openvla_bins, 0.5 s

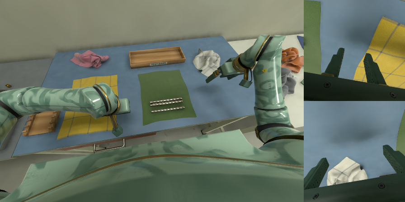R 346 -115 522, -4 23 97, -98 16 -7, 110. L -141 47 455, -4 24 97, -99 14 -8, 40. Base. Camera 1366, 0 -47 -88

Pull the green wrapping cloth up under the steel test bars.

128 128 128 128 128 128 255 128 128 128 128 128 128 94 99 68 129
